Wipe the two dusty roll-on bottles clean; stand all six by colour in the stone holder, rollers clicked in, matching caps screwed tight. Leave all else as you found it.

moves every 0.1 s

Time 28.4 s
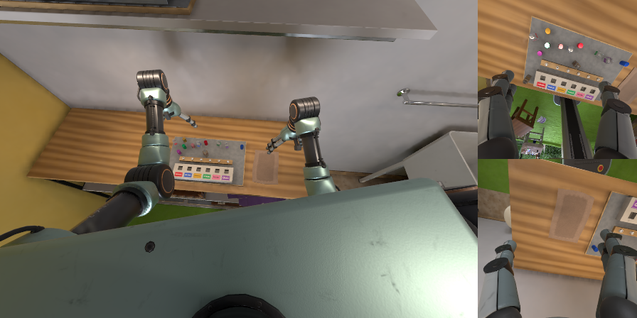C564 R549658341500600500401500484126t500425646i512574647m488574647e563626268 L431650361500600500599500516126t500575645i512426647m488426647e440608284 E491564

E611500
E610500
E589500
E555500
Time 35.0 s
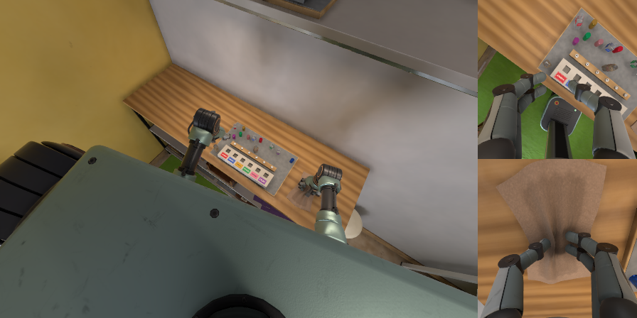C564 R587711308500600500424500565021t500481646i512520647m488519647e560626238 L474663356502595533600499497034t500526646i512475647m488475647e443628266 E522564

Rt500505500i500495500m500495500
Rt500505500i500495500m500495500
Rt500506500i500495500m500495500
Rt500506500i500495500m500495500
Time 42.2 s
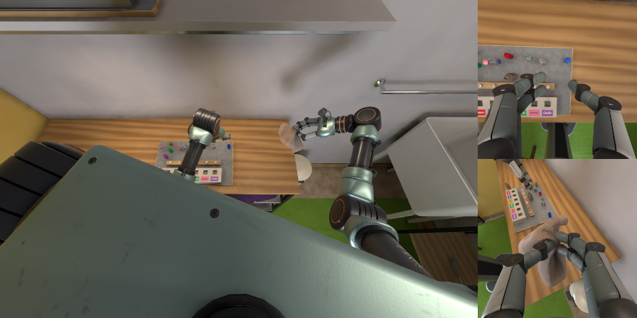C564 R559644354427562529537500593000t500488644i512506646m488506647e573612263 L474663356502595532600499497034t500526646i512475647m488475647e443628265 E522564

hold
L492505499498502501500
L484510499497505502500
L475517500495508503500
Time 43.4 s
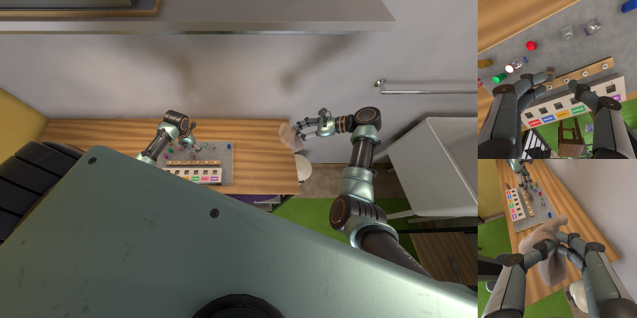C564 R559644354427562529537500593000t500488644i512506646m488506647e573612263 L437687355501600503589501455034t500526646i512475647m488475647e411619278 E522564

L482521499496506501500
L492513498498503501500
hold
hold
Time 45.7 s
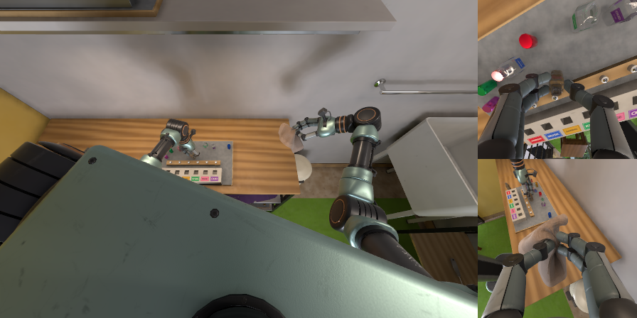C564 R559644354427562529537500593000t500488644i512506646m488506647e573612263 L434701355500600500589500455018t500517646i512482647m488481647e416620281 E522564

Lt500494497i500504498m500504498
Lt500486494i500509496m500511496
Lt500479491i500513495m500515495
Lt500484493i500510496m500512496
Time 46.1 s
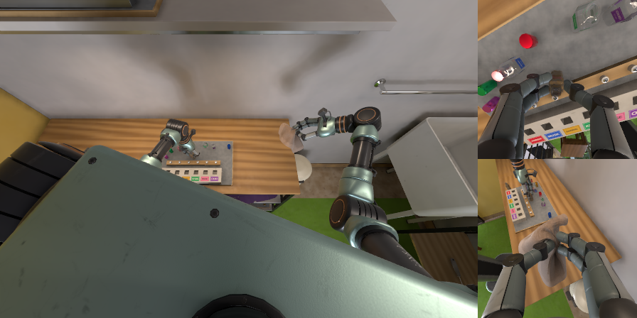C564 R559644354427562529537500593000t500488644i512506646m488506647e573612263 L434701355500600500589500455015t500515645i512484646m488482646e416620281 E522564

Lt500485494
Li500511496m500513496
hold
hold
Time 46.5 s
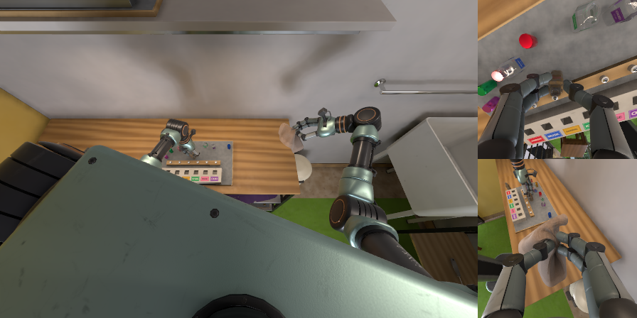C564 R559644354427562529537500593000t500488644i512506646m488506647e573612263 L434701355500600500589500455015t500515645i512484646m488482646e416620281 E522564

L500488499t500484493i500512496m500514495
L501473499500499500500t500483493
L505461500499498499500t500483492i500513495m500515494
L513457500499495497500
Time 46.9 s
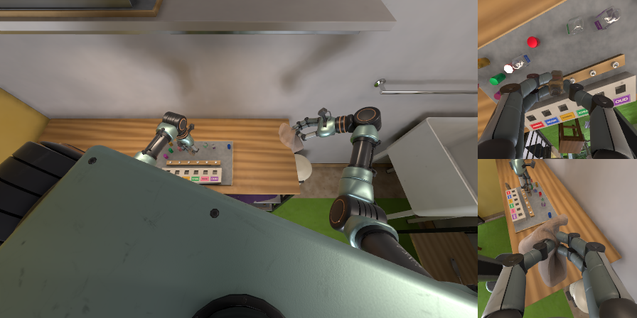C564 R559644354427562529537500593000t500488644i512506646m488506647e573612263 L436689355501600500590499457015t500515645i512484646m488482646e412619280 E522564

L528464502497491495500t500481491i500515494m500517494
L541475504496486493500t500480491
L549481506495484492500m500517493
L550484505494483491500
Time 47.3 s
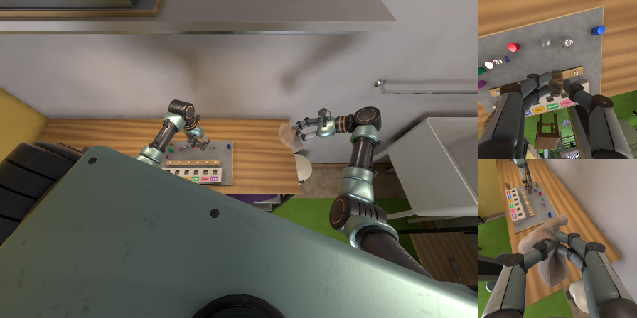C564 R559644354427562529537500593000t500488644i512506646m488506647e573612263 L454678357512599495596487476015t500515645i512484646m488482646e417620284 E522564

L551484505493483491500
L549485504493484492500
L551485504493484492500
L550485504492484492500
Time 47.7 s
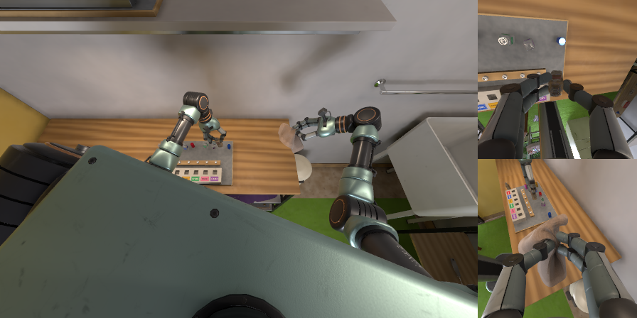C564 R559644354427562529537500593000t500488644i512506646m488506647e573612263 L476671359526596489597474502015t500515645i512484646m488482646e432622290 E522564

L551485505491483492500
L549485505491484493500
L550485505491484493500
L550485505490485493500
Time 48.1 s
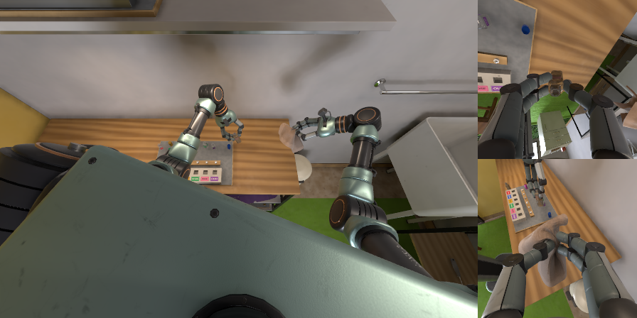C564 R559644354427562529537500593000t500488644i512506646m488506647e573612262 L498664362539591484590467529015t500515645i512484646m488482646e446621296 E522564

L551485504490485493500
R499501499 L549485504490485493500
R493506502 L549485504489485493500
R486512505 L545486504489487494500
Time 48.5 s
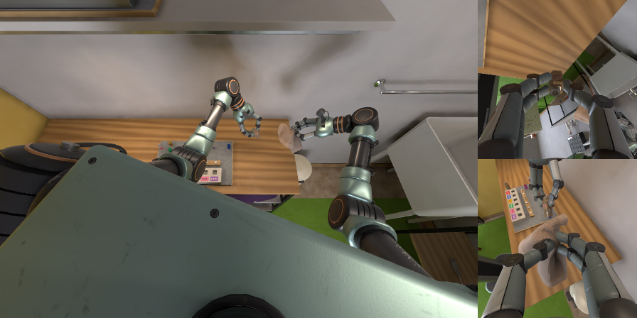C564 R557645354427561529537500593000t500488644i512506646m488506647e572612263 L519658364551583480577465553015t500515645i512484646m488482646e458617301 E522564

R480516507 L535489504491490496500
R477518508 L525492503493493497500
R477519508 L517495501496495498500
R478518508 L512496500497496498500
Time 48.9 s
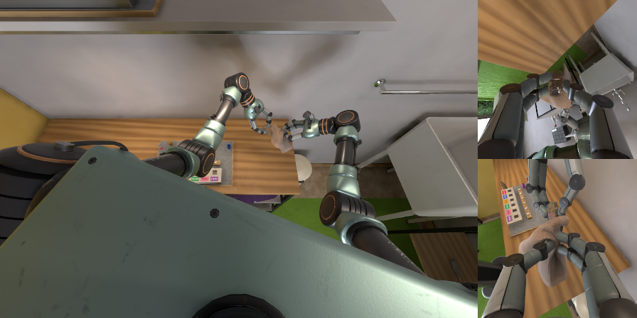C564 R549652358427561529537500593000t500488644i512506646m488506647e567612265 L529654365556580477571468563015t500515645i512484646m488482646e465613305 E522564

R482516506 L507498499
R487512505 L502500499502502499500
R494510502 L500500499514518495500
R499507499 L500500499525535490500
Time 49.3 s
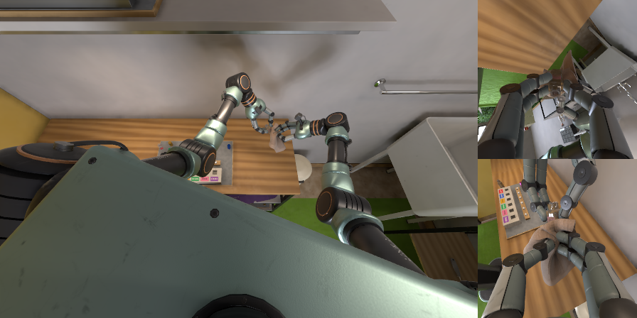C564 R544658360427562529537500593000t500488644i512506646m488506647e564610267 L531654365557579478578457547015t500515645i512484646m488482646e466612305 E522564

R500502499 L500500498531544487500
R497497500 L500500498532545487500
R494494501 L500500499533545486500
R494495501 L500500499532545486500
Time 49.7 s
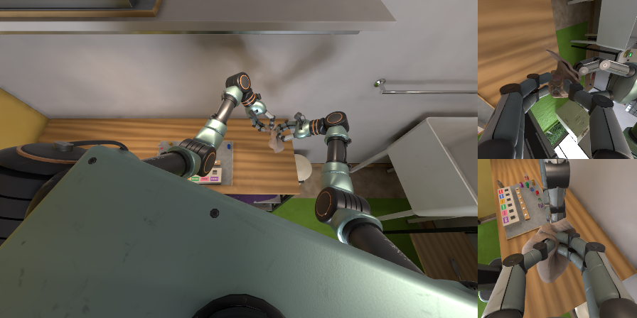C564 R543656360427562529537500593000t500488644i512506646m488506647e563610267 L531654365557579477572438469014t500515645i512484646m488482646e466612305 E522564

R498499499 L500501498532545487500
R501503498 L500501498533545487500
R504506497 L501501498533545487500
R504506498 L500500498533545487500
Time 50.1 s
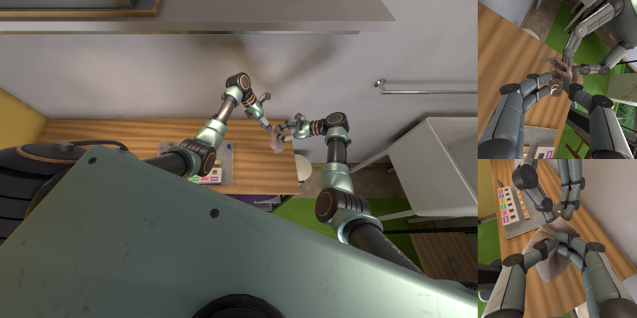C564 R544658360427562529537500593000t500488644i512506646m488506647e564610267 L531654365557579477520460411014t500515645i512484646m488482646e466612305 E522564

R501502499 L500500499532545486500
R497497500 L500500499532545487500
R494495501 L500500499532544487500
R494495501 L500500499533545487500
